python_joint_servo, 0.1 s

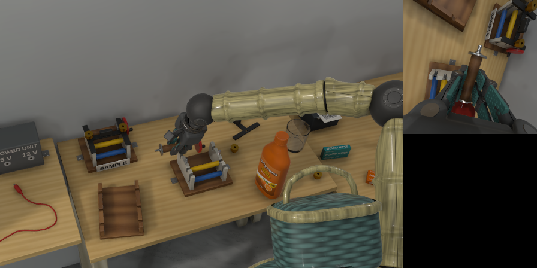R joints 121 6 66 99 -76 -52 -23, 688 256 149, 25 25 -94, 89 32 32, 20. Torso joints 548. Camera -385 256 1356, 68 -4 -73, 3 -100 8
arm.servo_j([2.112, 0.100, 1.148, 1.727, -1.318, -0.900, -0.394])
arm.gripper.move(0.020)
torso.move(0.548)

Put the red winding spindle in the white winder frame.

arm.servo_j([2.096, 0.173, 1.133, 1.731, -1.314, -0.903, -0.496])
arm.gripper.move(0.016)
torso.move(0.549)
